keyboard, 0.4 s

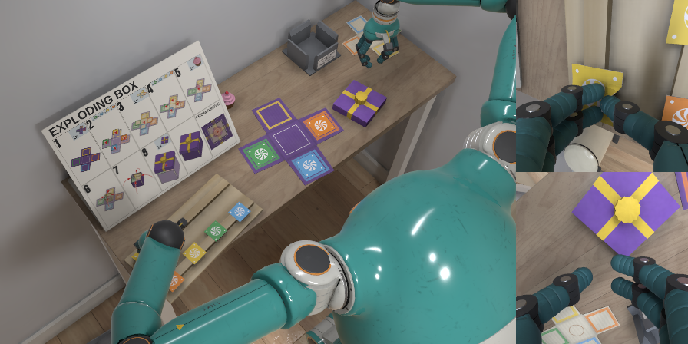R 308 1111 1035, 1 100 -1, -99 1 -15, 16, tips 0 -17 145, 12 16 146, -12 16 146. L -246 1196 508, -28 93 25, 69 38 -62, 0, tips 0 7 145, 12 -6 146, -12 -6 146. Base. Camera 2021, 0 85 52, 100 0 0

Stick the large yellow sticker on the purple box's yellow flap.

L> r4 thumb 0 3 2 index 0 -2 2 middle 0 -3 1
